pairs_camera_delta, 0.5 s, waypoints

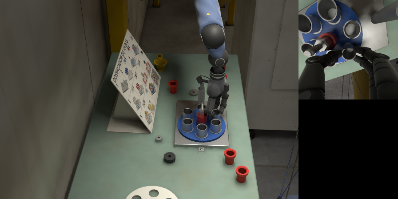R 275 51 1784, 5 80 60, 53 -53 67, 31, tips 0 -27 175, 15 26 178, -15 26 178. Base. Camera 2009, -3 -80 -60

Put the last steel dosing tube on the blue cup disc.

position x=+0 y=-1 z=+0 rotation rx=+0.3 ry=+1.0 rz=+0.7 grip=+10 thumb thumb_x=+0 thumb_y=-5 thumb_z=+0 index index_x=+0 index_y=+5 index_z=+0 middle middle_x=+0 middle_y=+5 middle_z=+0 | base forward=+0 left=+0 turn_left=+0.0
